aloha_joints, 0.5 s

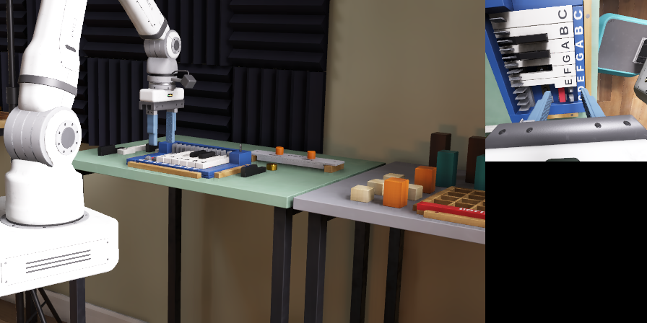R joints -22 11 122 0 48 98, 439 154 847, -1 0 -100, -97 -25 1, 52. Torso joints 337. Base. Camera -552 -1255 1119, 65 73 -18, 75 -66 3
[-0.385, 0.191, 2.122, 0.002, 0.836, 1.707, 0.48, 0.337, 0.000, 0.000, 0.000]

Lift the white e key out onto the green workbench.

[-0.385, 0.243, 2.152, 0.002, 0.754, 1.706, 0.48, 0.337, 0.000, 0.000, 0.000]
